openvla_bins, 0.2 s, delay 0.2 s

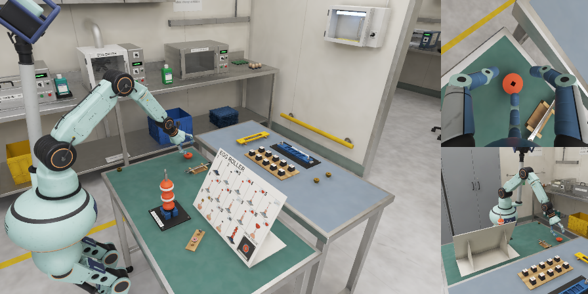R -205 -4 1720, 35 50 79, 80 28 -53, 61, tips 0 -39 146, 33 19 146, -33 20 146. Base. Camera 902, 1 -88 -48

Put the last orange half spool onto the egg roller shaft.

124 130 124 103 135 163 110 128 128 128 128 128 128 128 128 128 128 128 128
